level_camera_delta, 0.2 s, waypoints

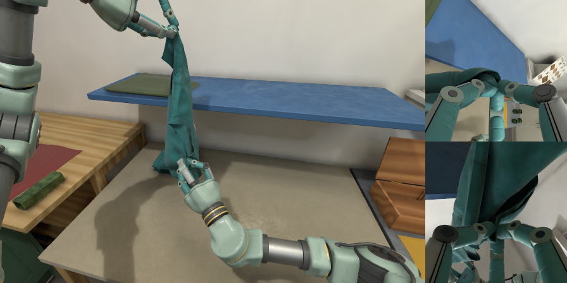R -79 340 438, -52 -32 79, -84 2 -54, 0, tips 0 -10 143, 5 4 141, -5 5 141. L -87 19 483, 69 43 59, 32 -91 28, 0, tips 0 10 144, 5 -5 142, -5 -2 141. Base. Head 14 32. Camera 618, 0 53 85, 100 0 0

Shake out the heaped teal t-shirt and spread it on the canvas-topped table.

R528494472499500494508t500517490i482489486m519488485 L500505500497497500513t500481489i479514482m520511483 B500500500
